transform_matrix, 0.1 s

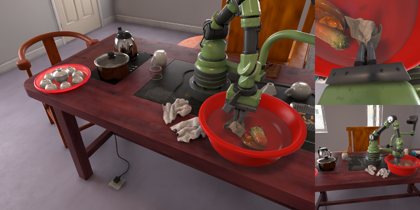R 173 227 80, 0 0 -100, 23 -97 0, 4. Camera 784 471 593, -56 -57 -60, -69 72 -4
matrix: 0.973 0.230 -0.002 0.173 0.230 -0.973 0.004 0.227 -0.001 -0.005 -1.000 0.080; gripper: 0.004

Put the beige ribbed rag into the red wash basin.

matrix: 0.973 0.230 -0.002 0.173 0.230 -0.973 0.000 0.227 -0.002 -0.001 -1.000 0.080; gripper: 0.000
